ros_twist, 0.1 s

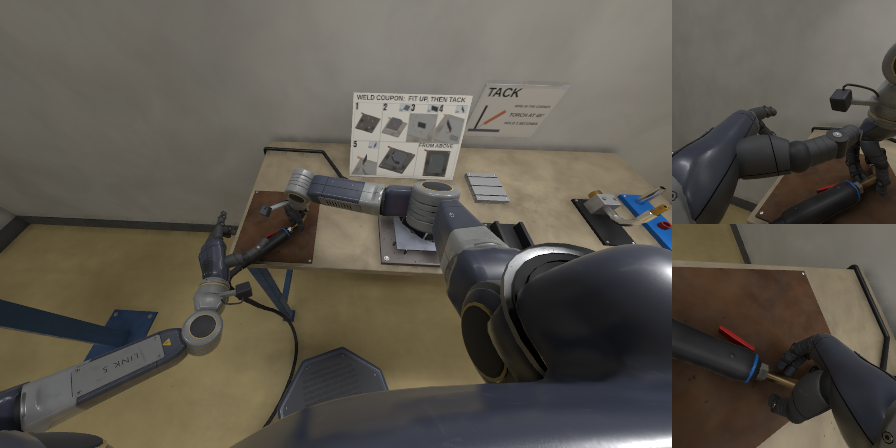R 564 -30 22, -22 -9 -97, 93 27 -23, 33, tips 15 24 124, 24 74 127, 6 70 127, -10 40 66, -21 39 60. L 475 127 131, 67 -43 -61, -74 -31 -60, 71, tips 102 -18 85, 24 -130 110, 4 -78 125, -12 -78 122, -29 -79 109. Base. Camera 102 -21 648, 56 -17 -81, -29 -96 0

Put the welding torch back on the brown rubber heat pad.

right_twist: {linear: {x: 0.003, y: 0.002, z: 0.101}, angular: {x: 0.06, y: 0.00, z: -0.01}}
right_gripper: {position: 0.034}
right_thumb: {thumb_x: 0.000, thumb_y: 0.000, thumb_z: 0.000}
right_index: {index_x: 0.000, index_y: 0.000, index_z: 0.000}
right_middle: {middle_x: 0.000, middle_y: 0.000, middle_z: 0.000}
right_ring: {ring_x: 0.000, ring_y: 0.000, ring_z: 0.000}
right_little: {little_x: 0.000, little_y: 0.000, little_z: 0.000}
left_twist: {linear: {x: 0.004, y: -0.001, z: -0.002}, angular: {x: 0.00, y: 0.00, z: 0.00}}
left_gripper: {position: 0.071}
left_thumb: {thumb_x: 0.000, thumb_y: 0.000, thumb_z: 0.000}
left_index: {index_x: 0.000, index_y: 0.000, index_z: 0.000}
left_middle: {middle_x: 0.000, middle_y: 0.000, middle_z: 0.000}
left_ring: {ring_x: 0.000, ring_y: 0.000, ring_z: 0.000}
left_little: {little_x: 0.000, little_y: 0.000, little_z: 0.000}
cmd_vel: {linear: {x: 0.000, y: 0.000}, angular: {z: 0.00}}
